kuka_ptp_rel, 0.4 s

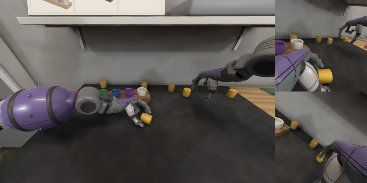R joints 140 73 -89 118 -109 68 -135, 552 -275 96, 8 0 -100, 99 8 8, 65, tips 15 6 124, 24 87 125, 7 86 125, -10 41 66. L joints 118 50 -90 119 82 -29 60, 476 -29 23, -32 -67 -67, -90 43 0, 55, tips 15 -12 125, 24 -81 125, 7 -82 125, -10 -41 66. Torso joints 236. Base. Head 0 35. Camera 223 0 335, 82 0 -57, 0 -100 0

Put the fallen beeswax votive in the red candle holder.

R: GRIP(65.0)
L: PTP_REL {A1 7.78, A2 -5.20, A3 -2.32, A4 3.07, A5 -11.53, A6 -13.23, A7 10.40}
L: GRIP(55.0)
